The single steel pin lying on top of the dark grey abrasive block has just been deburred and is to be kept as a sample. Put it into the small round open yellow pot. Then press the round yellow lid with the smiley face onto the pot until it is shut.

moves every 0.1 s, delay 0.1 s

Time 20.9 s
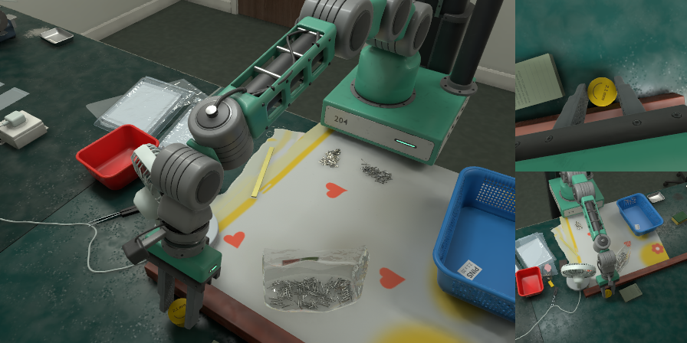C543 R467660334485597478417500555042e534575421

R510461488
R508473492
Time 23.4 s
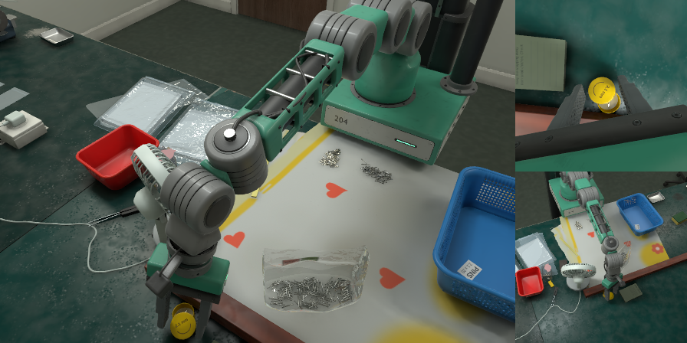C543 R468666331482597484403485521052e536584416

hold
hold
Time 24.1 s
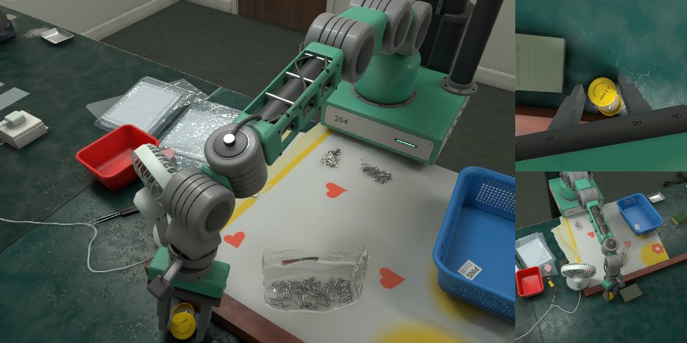C543 R468668331482597484403485521052e536585415

R500500500500500500497
hold
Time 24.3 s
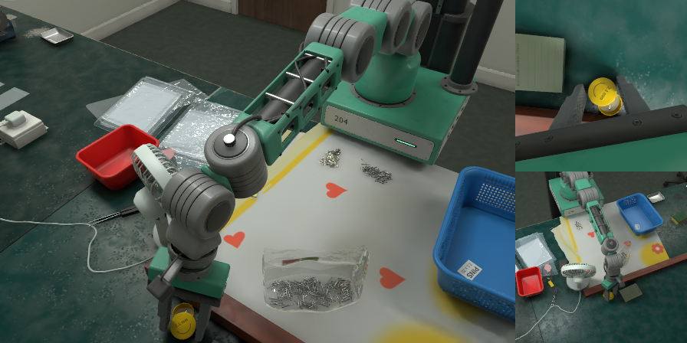C543 R468668331482597484403485521049e536585415

R500500500500500500497
hold
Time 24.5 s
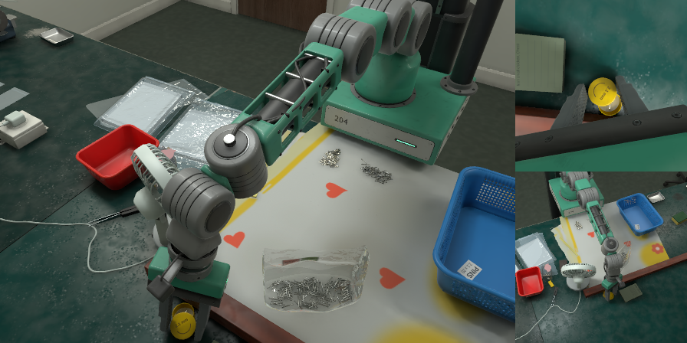C543 R468668331482597484403485521046e536585415

R500499500500500500497
hold
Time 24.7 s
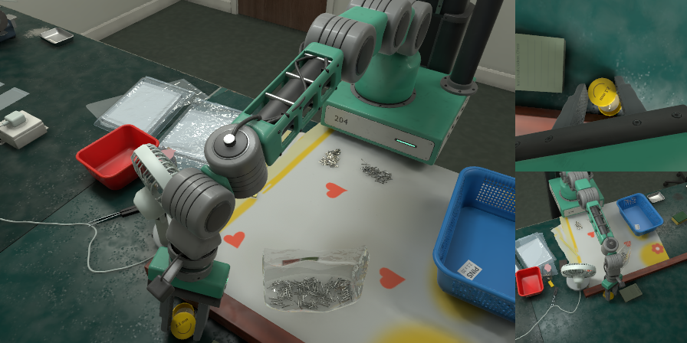C543 R468668331482597484403485521043e536585415

hold
R499494501499502500500
R499488502498504499500
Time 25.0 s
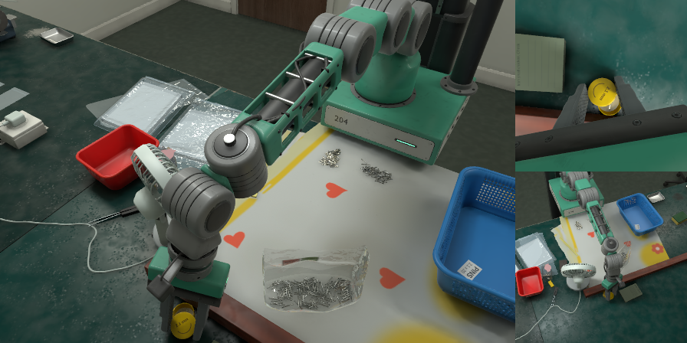C543 R468667331482597484403485521042e536585415

R499486504496509497500
R499490506495513495500
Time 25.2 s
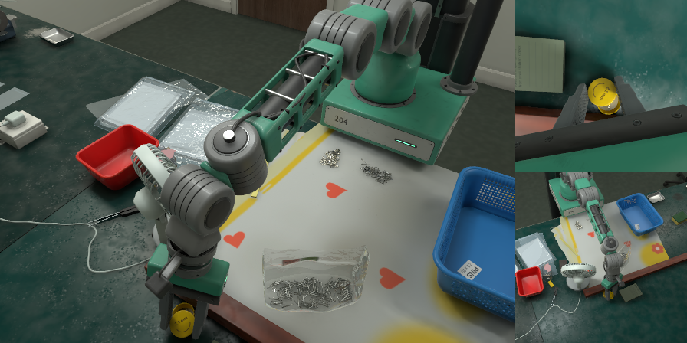C543 R468665331482597483404486524042e536583416

R499494508494516494500
R498495509493516495500
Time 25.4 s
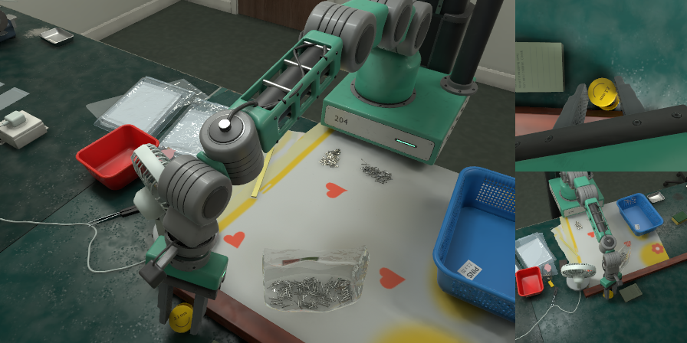C543 R468663332483597481406489532042e535580418

R498496510493515496500
R498496509494513496500
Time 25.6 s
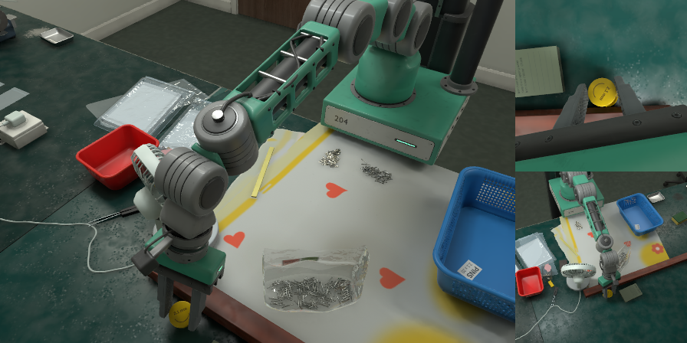C543 R468662334484596479409494542042e534577420

R498498506496508497500
R499499503
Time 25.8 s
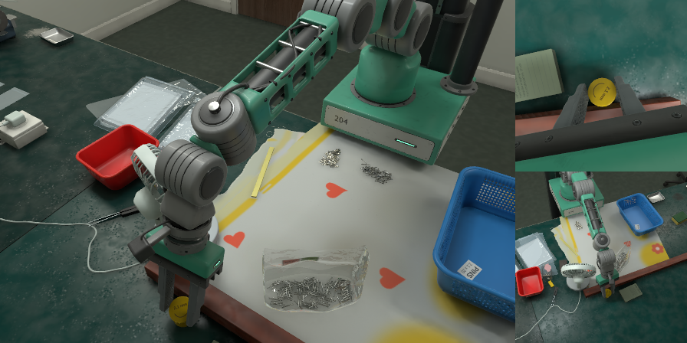C543 R467662335484596477413497549042e534573422

hold
hold
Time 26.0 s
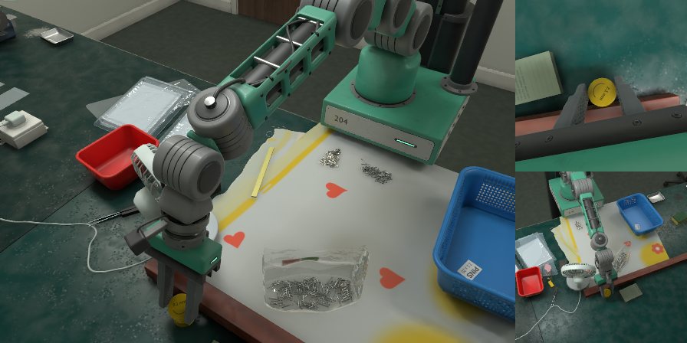C543 R467661336485596475415500553042e534572423

hold
R500506500
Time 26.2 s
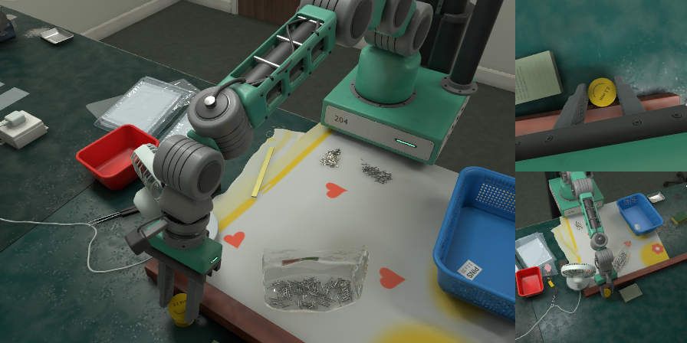C543 R467661336485596475415500553042e534572423

R500510500
R500512500
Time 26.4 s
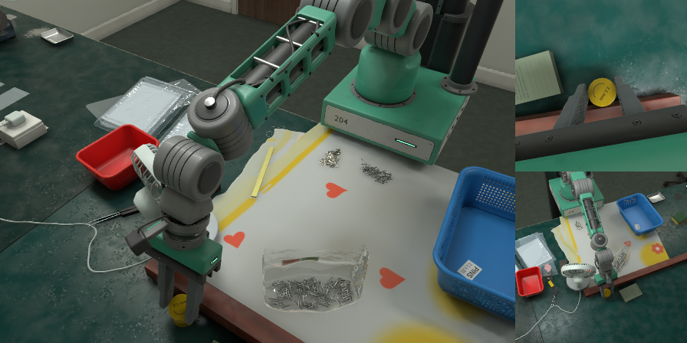C543 R467663336485596475415500553042e534572423

R500509500
R500507500
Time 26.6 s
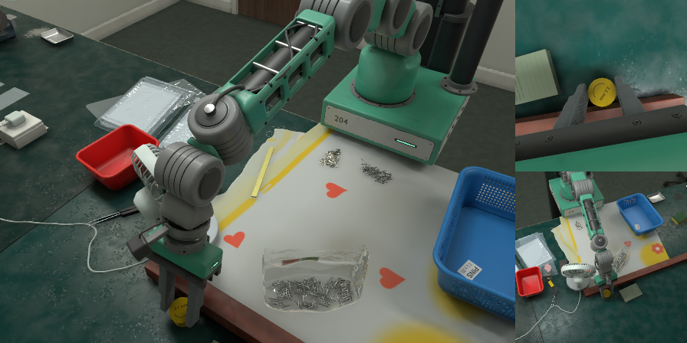C543 R467665336485596475415500553042e534573423

R501507501500501501500
hold
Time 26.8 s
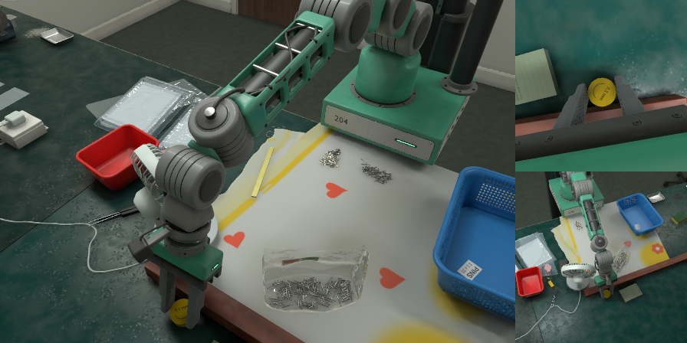C543 R467666336485596475415500553043e533574423

R501503501500500500500
R500502500
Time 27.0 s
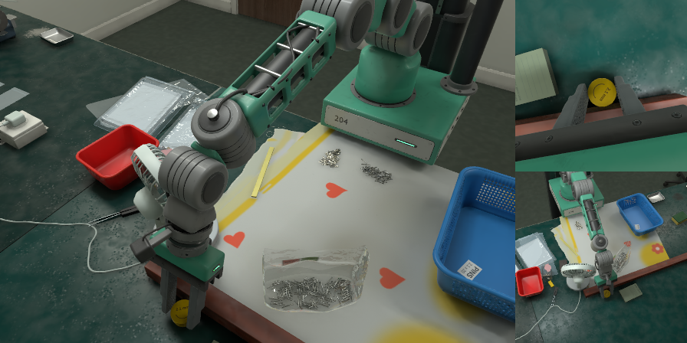C543 R467666337484596475415500553043e534574423

hold
hold
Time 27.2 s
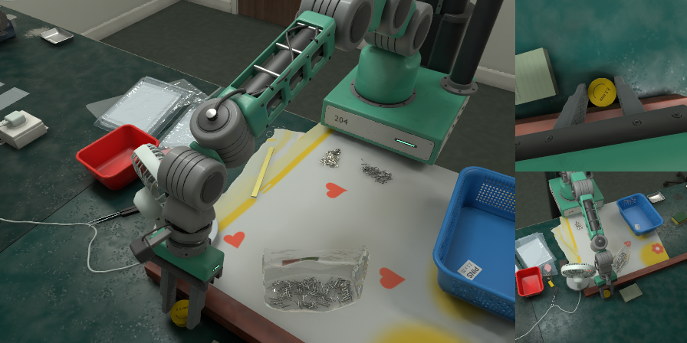C543 R467666337485596475415500553042e534574423

R500502501
R500503501500500500509
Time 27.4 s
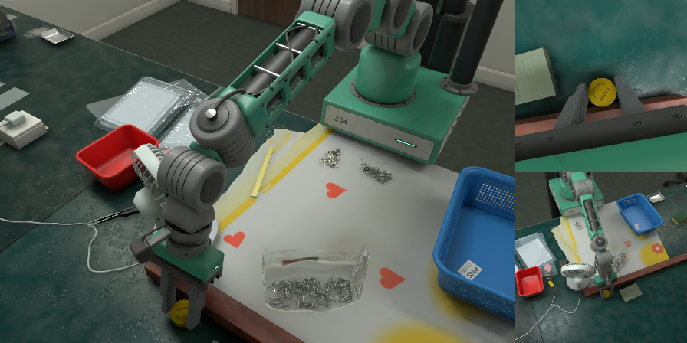C543 R467666337485596475415500553042e534574423

hold
hold
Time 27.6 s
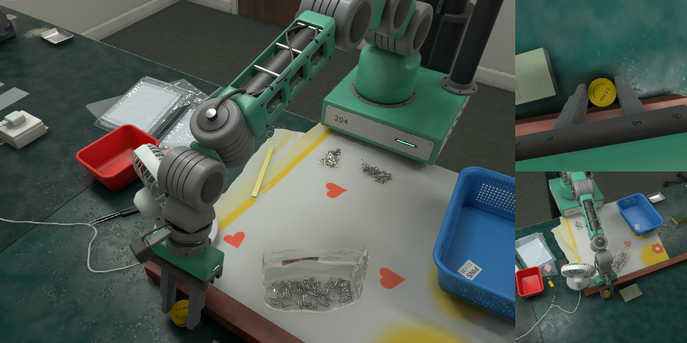C543 R467667337485595475415500553042e534574423

hold
hold
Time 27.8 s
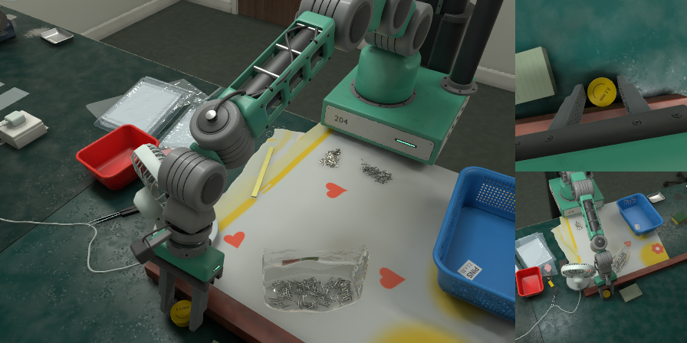C543 R467668337485596475415500553051e534574423

hold
hold
R499495499501500500500
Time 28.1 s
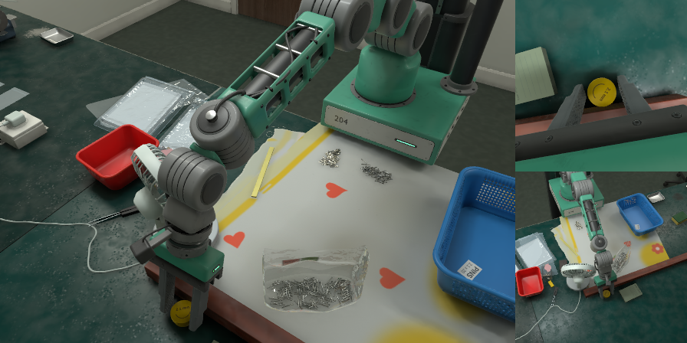C543 R467667337485596475415500553051e534574423

R499490498
R499487498501500499500
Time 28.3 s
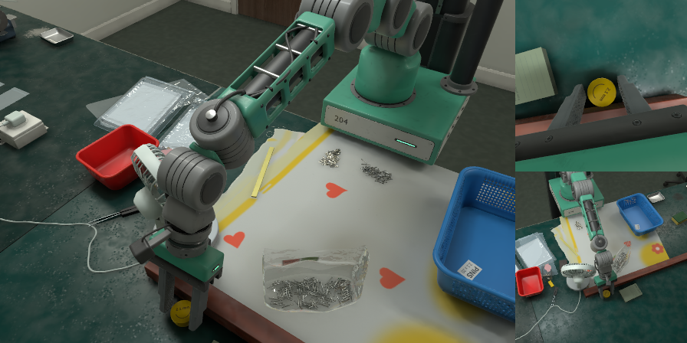C543 R467667337485596475415500553051e534574423

R499489498501500499500
R499494499
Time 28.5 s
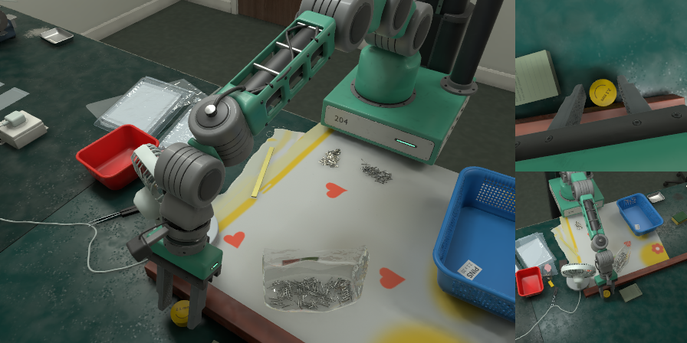C543 R467664336485596476415500553051e534574422

hold
hold
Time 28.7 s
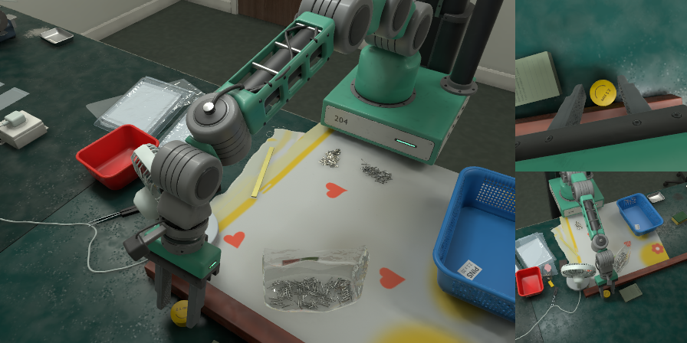C543 R467663336486596476415500553051e533575422

R500499500500500500463
hold
hold
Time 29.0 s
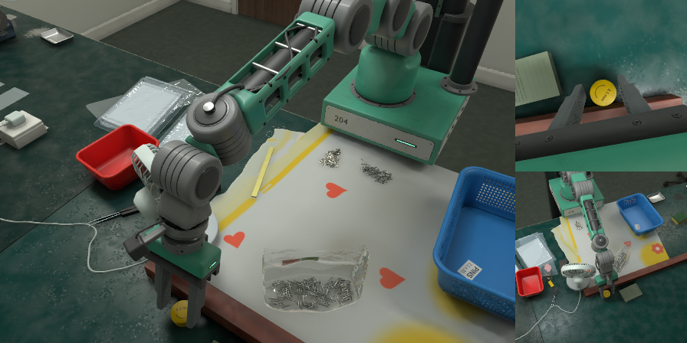C543 R467663336486596477415500553051e533575422

hold
hold
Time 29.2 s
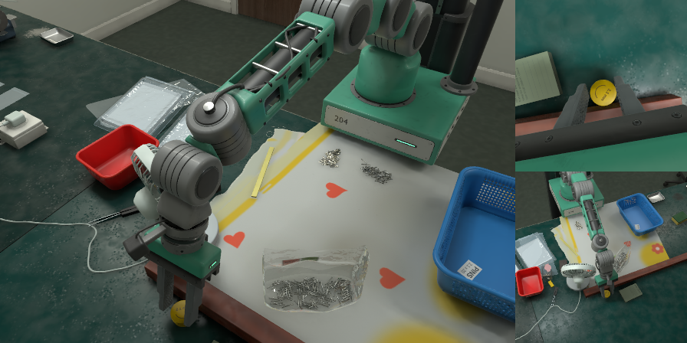C543 R467663336486596477415500553037e533575422

hold
hold
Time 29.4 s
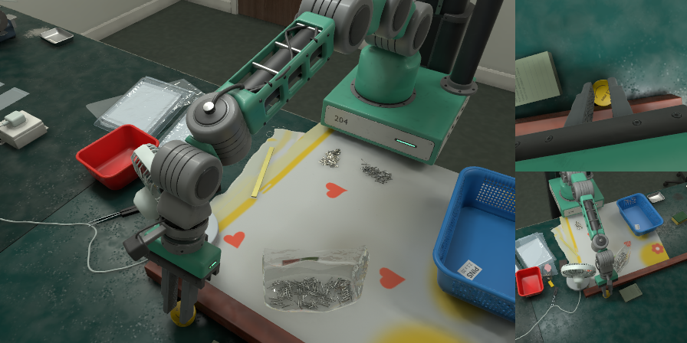C543 R467663336486596477415500553019e533575422

hold
R500501500
R500506500
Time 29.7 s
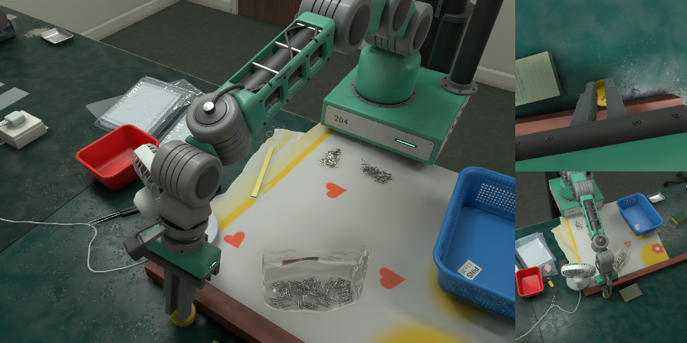C543 R467663336486596477415500553014e533575422

R500512501
R501516501
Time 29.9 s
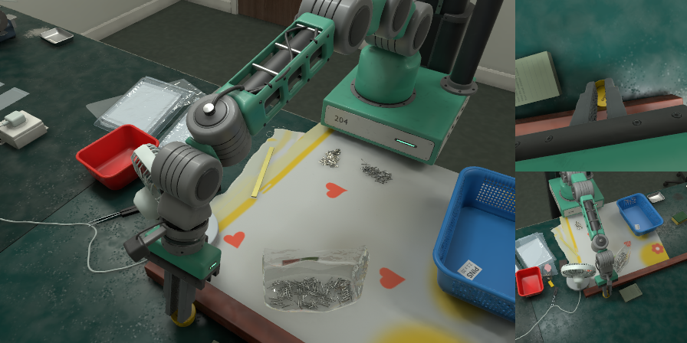C543 R467664336486596477415500553014e533575422

R501518501
R501524502
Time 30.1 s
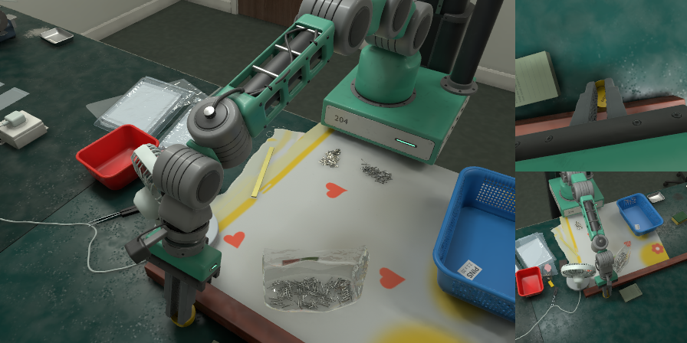C543 R467665336485596476415500553014e533575422

R502528502
R501528502
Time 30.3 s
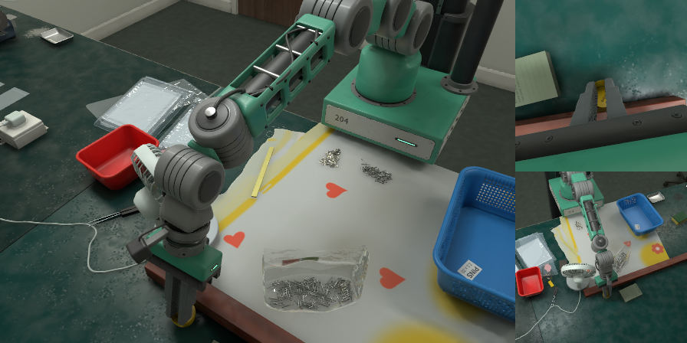C543 R467665336484596475415500553014e533576422

hold
hold
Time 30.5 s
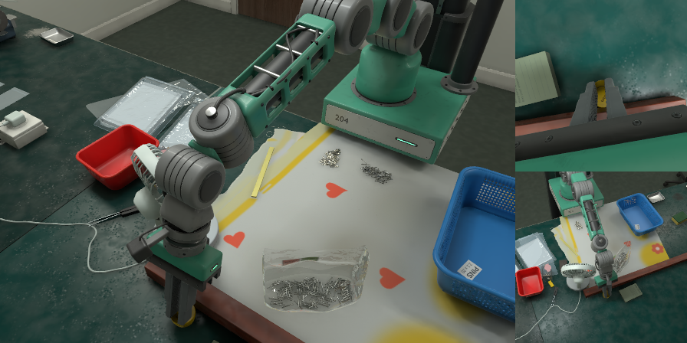C543 R467665336484596475415500553014e533576422

R502517502
R502504501502500499540
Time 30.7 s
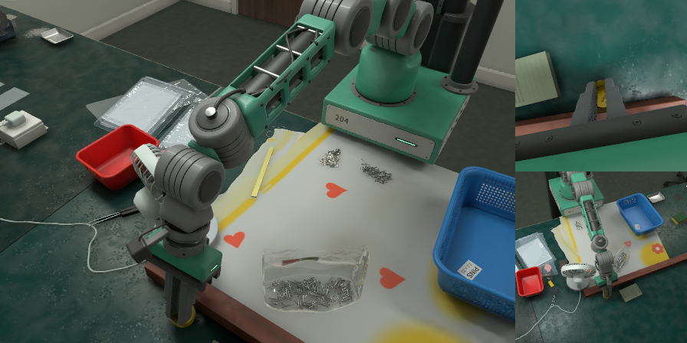C543 R466665336484596475415500553014e533576422

R504484498502500499540
R506462494501500499540
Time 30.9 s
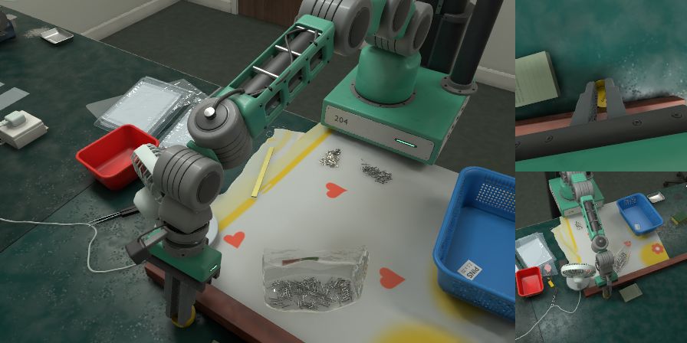C543 R467665336485596477415500553014e533576422

R508442488499500500540
R510442487500500500540
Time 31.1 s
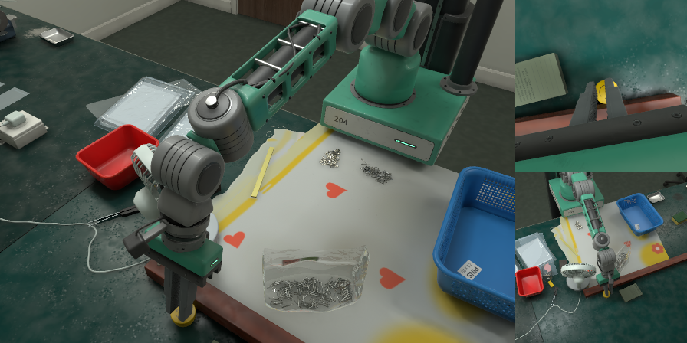C543 R468656334485596477415500553020e534574422

R510457488500500500540
R508471491500500500537
